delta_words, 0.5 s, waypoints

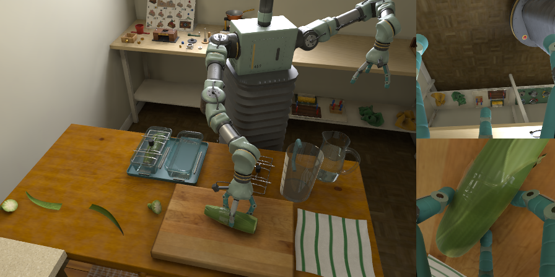R 97 952 691, -12 94 -31, 34 34 88, 71, tips 0 -50 147, 35 21 146, -35 21 146. L 737 730 1281, 0 100 0, -97 0 -24, 142, tips 0 82 147, 71 -41 147, -71 -41 147. Base. Camera 1031, 0 65 76, 100 0 0

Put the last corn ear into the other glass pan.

R left 29 up 63 away 52 tipaway 3 cw 17 tipright 2 close 15t500514498i496490498m503492499 L away 1 B500500500
